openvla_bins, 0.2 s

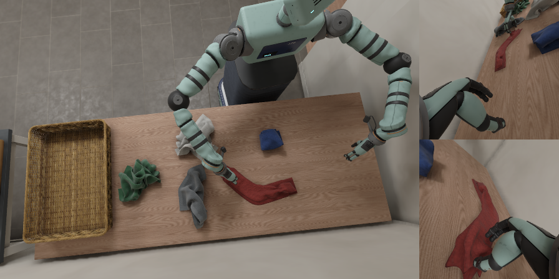R 98 180 1129, 3 21 98, 75 64 -16, 44, tips 12 11 105, 18 67 106, 3 68 106. L 641 52 1037, 1 20 98, 61 -78 15, 46, tips 13 -10 105, 18 -69 106, 3 -69 106. Base. Camera 1186, -1 -20 -98

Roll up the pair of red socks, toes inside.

128 130 136 128 129 131 138 128 128 128 128 128 128 128 128 128 128 128 128 128 128 128 145 128 128 128 128 128 128 128 128 128 128 128 128
